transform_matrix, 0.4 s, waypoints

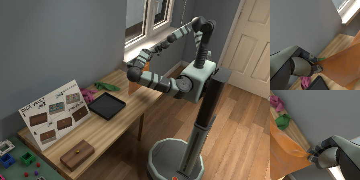R 503 -132 276, 11 3 -99, 98 14 12, 0, tips 14 36 103, 17 48 105, 3 46 105, -11 43 102. L 510 94 276, 10 -15 -98, -98 14 -12, 0, tips 13 -35 105, 21 -42 105, 2 -37 105, -9 -36 47. Base. Camera -263 1276 1194, 41 -67 -62, -82 -57 8
right matrix: -0.140 0.984 0.113 0.503 0.990 0.138 0.028 -0.132 0.013 0.115 -0.993 0.276; gripper: 0.000; thumb: 0.014 0.036 0.103; index: 0.017 0.048 0.105; middle: 0.003 0.046 0.105; ring: -0.011 0.043 0.102
left matrix: -0.158 -0.982 0.103 0.510 -0.979 0.142 -0.149 0.094 0.131 -0.124 -0.984 0.276; gripper: 0.000; thumb: 0.013 -0.035 0.105; index: 0.021 -0.042 0.105; middle: 0.002 -0.037 0.105; ring: -0.009 -0.036 0.047
base: 0.000 0.000 0.000

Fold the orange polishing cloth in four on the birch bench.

right matrix: -0.140 0.986 0.085 0.484 0.990 0.138 0.025 -0.137 0.013 0.088 -0.996 0.266; thumb: 0.015 0.047 0.098; index: 0.017 0.038 0.101; middle: 0.003 0.042 0.103
left matrix: -0.144 -0.986 0.084 0.491 -0.989 0.139 -0.058 0.099 0.046 -0.092 -0.995 0.267; thumb: 0.014 -0.051 0.098; index: 0.017 -0.032 0.101; middle: 0.004 -0.031 0.101
